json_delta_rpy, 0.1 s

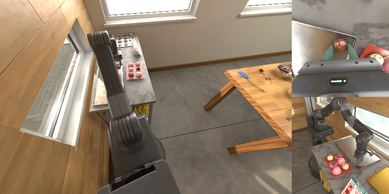R 776 -75 28, 0 0 -100, 11 -99 0, 46. Base. Camera -100 -27 692, 52 -21 -83, -37 -93 0

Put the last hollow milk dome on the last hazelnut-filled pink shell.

{"arm": {"position": {"x": 0.5, "y": 1.4, "z": -0.1}, "grip": 0.41}}
